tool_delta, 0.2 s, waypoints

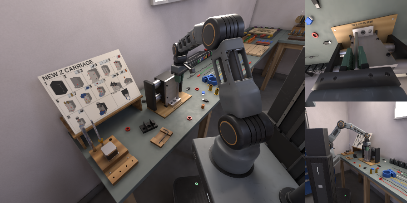R 128 451 801, -1 100 1, -70 0 -71, 16. Base. Camera 637, -5 61 79, 100 8 0

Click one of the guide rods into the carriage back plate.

R500500501500501500485 B500500500
